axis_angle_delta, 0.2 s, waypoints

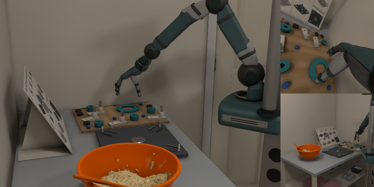R 597 148 102, 0 0 -100, 97 23 0, 95, tips 15 -9 124, 21 101 125, 4 102 126. Base. Camera -313 1590 606, 48 -83 -28, -86 -50 0

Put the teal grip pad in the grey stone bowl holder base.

position: 1.6 -2.3 -2.1; rotation: -0.01 -0.24 -0.97 2.1; gripper: 9.6; thumb: 0.0 -1.8 -0.9; index: 0.0 1.6 -0.9; middle: 0.0 2.0 -1.1
base: 0.0 0.0 0.0
